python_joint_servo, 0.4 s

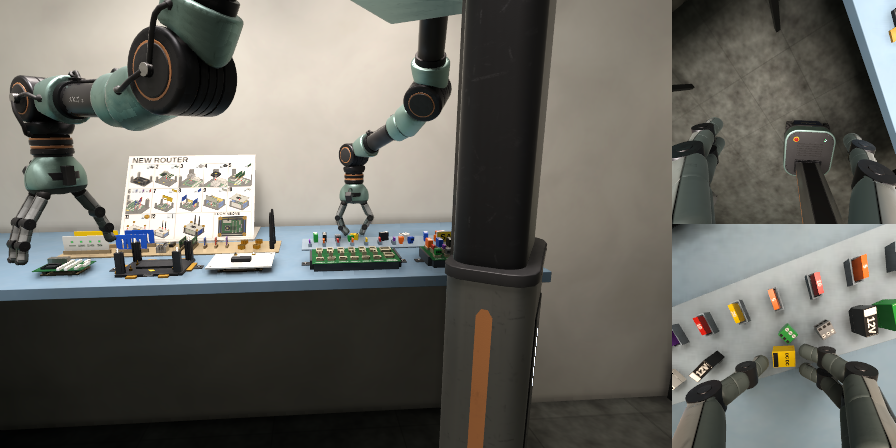R joints 5 33 55 36 -66 -37, 383 -524 36, 0 0 -100, 96 29 0, 33, tips 0 -26 145, 12 24 147, -12 24 147. L joints 24 0 69 0 -93 90, 545 237 156, 0 0 -100, 0 -100 0, 126, tips 0 75 145, 12 -74 147, -12 -74 147. Torso joints 937. Base. Camera -186 606 334, 48 -85 -21, -87 -49 -1
right.servo_j([0.093, 0.574, 0.958, 0.635, -1.155, -0.645])
right.gripper.move(0.033)
right.move_thumb(0.000, -0.026, 0.145)
right.move_index(0.012, 0.024, 0.147)
right.move_middle(-0.012, 0.024, 0.147)
left.servo_j([0.413, 0.000, 1.210, -0.001, -1.623, 1.571])
left.gripper.move(0.126)
left.move_thumb(0.000, 0.075, 0.145)
left.move_index(0.012, -0.074, 0.147)
left.move_middle(-0.012, -0.074, 0.147)
torso.move(0.937)
base.move(0.000, 0.000, 0.000)

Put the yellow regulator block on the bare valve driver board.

right.servo_j([0.119, 0.558, 0.900, 0.623, -1.125, -0.669])
right.gripper.move(0.008)
right.move_thumb(0.000, -0.018, 0.145)
right.move_index(0.012, 0.018, 0.146)
right.move_middle(-0.012, 0.018, 0.146)
